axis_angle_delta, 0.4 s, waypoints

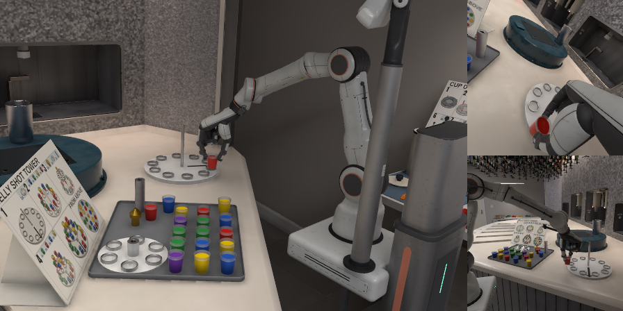R 644 117 109, -2 1 -100, 80 59 0, 20, tips 22 37 176, 21 94 178, 9 64 89, -14 60 80, -31 60 73. Camera -687 1247 719, 69 -64 -33, -66 -74 6

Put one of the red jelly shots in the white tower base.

position: 11.6 -8.0 0.2; rotation: -0.07 -0.05 -1.00 14.0; gripper: 0.5; thumb: 0.1 1.2 -0.3; index: 0.2 -1.2 -0.3; middle: 0.0 0.0 0.0; ring: 0.0 0.0 0.0; little: 0.1 -0.1 0.0
